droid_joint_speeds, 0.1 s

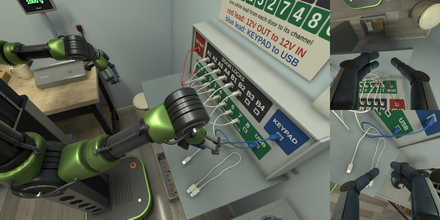R joints 5 -6 119 16 -110 39, 496 -244 194, 57 -19 -80, 56 -63 54, 24, tips 0 -21 145, 12 20 146, -12 20 146. L joints -10 -51 139 -42 -71 -76, 252 259 165, 37 -8 -93, 21 98 0, 24, tips 0 21 146, 12 -20 146, -12 -20 146. Torso joints 822. Base. Camera 319 -429 657, 16 63 -76, 95 -30 -5

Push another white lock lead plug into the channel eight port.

[0.45, 0.32, -0.97, 0.34, -0.10, 0.81, 0.81, 0.000, 0.000, 0.000, 0.000, 0.000, 0.000, 0.000, 0.000, 0.000, 0.00, 0.00, 0.00, 0.00, 0.00, 0.00, 0.81, 0.000, 0.000, 0.000, 0.000, 0.000, 0.000, 0.000, 0.000, 0.000, 0.000, 0.000, 0.000, 0.00]
